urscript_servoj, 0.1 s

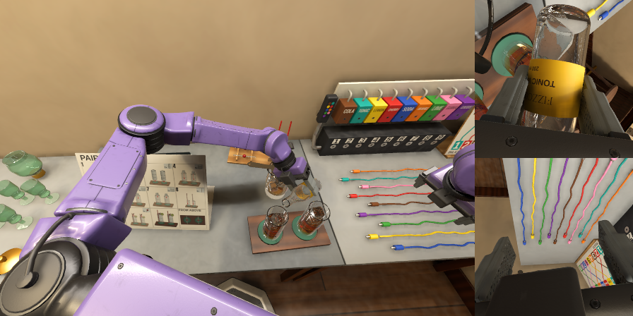R joints 148 67 36 122 -71 -101 -51, 488 -377 1115, 33 -38 -86, 76 65 0, 94. L joints 93 23 71 90 120 48 23, 478 -83 998, -14 -68 -72, -6 -72 69, 53. Torso joints 825. Base. Head 20 51. Camera 122 26 1536, 59 22 -78, 34 -94 0
servoj([2.5840, 1.1610, 0.6216, 2.1241, -1.2479, -1.7592, -0.8967]) # right
rq_move(0) # right
servoj([1.6296, 0.4098, 1.2381, 1.5670, 2.0887, 0.8410, 0.4034]) # left
rq_move(113) # left
set_torso([0.825])
set_base([0.000, 0.000, 0.0000])
set_head([0.3478, 0.8886])

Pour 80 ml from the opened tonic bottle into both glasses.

servoj([2.5848, 1.1617, 0.6214, 2.1251, -1.2479, -1.7600, -0.8960]) # right
servoj([1.6317, 0.4141, 1.2378, 1.5747, 2.0879, 0.8379, 0.4070]) # left
rq_move(138) # left
set_base([0.000, 0.000, 0.0003])
set_head([0.3463, 0.8886])
